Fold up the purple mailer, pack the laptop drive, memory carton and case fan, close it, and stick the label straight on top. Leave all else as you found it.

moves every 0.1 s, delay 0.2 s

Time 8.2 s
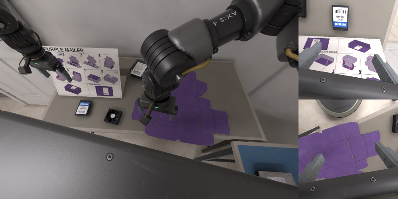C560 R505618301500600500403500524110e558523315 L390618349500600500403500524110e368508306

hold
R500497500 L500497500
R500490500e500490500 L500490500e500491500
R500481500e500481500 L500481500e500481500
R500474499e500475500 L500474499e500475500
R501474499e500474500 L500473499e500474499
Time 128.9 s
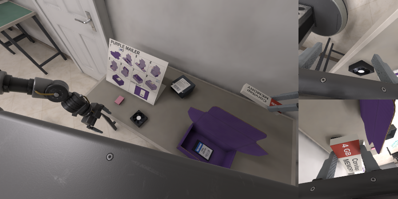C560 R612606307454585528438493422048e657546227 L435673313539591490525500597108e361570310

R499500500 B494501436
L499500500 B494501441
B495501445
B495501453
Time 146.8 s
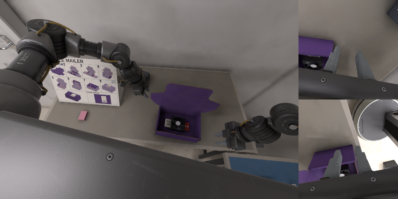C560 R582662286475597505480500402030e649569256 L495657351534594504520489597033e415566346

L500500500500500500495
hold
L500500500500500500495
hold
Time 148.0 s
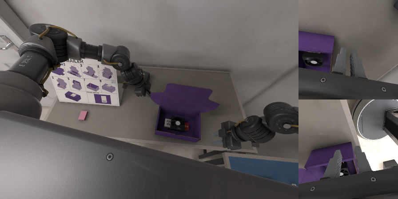C560 R576663288474597505480500402030e647570261 L500659350542591502520489597010e414569346

R449506508 L501500499500500499500
R451508507
R457511506
R467519505500500500496
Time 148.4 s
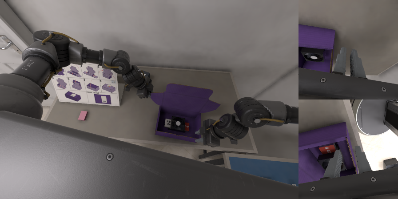C560 R557665290475597505480500402030e635577279 L504660349548588500520489597010e414574344

R483530503e482522506
R494531500500500500470
R501519499
hold
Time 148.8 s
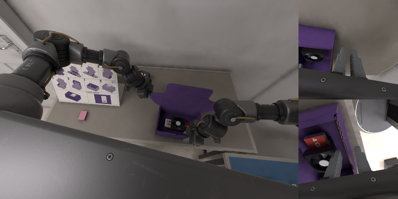C560 R546674292475597505480500402021e623585288 L505660349548588500520489597010e415574344

hold
hold
hold
hold
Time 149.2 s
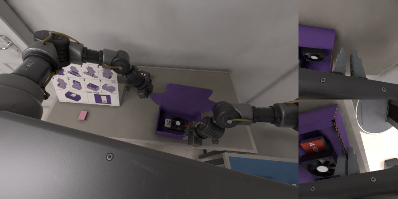C560 R546677292475597505480500402003e622588287 L504660349548588500520489597010e414574344

hold
R501502500 L500500495499500498520
R500505500 L499500485497501494500
R500506500 L501500479495501490538
L504500480494501488500e481512491
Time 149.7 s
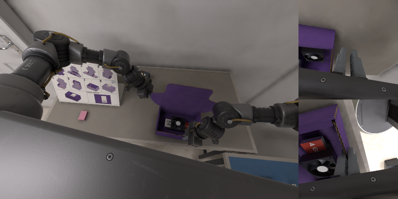C560 R546677292475597505480500402003e622588287 L504660348549587500520489597010e414574344

L507499487495501489500e487510493
hold
hold
L503499500499500500500
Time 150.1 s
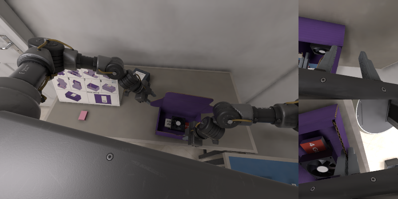C560 R546677292475597505480500402003e623588287 L506660342560580494520493598048e408578341

L502499500
hold
hold
L508498496498500496514
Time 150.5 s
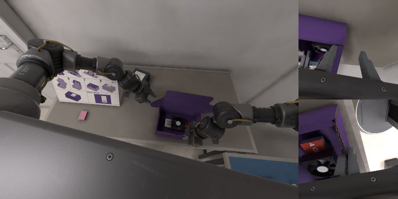C560 R546677292475597505480500402003e623588287 L506660341561579493520493598048e407579341

L515497492495500492524
L523496491494500490500
L526495494494500490516
L527492498494500492500
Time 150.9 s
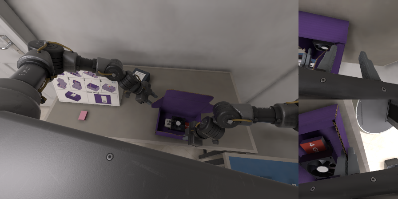C560 R546677292475597505480500402003e623588287 L508660340564576491520495598053e407580340

L525489502495500494482
L521488501
L519488499499500499472
L516489497
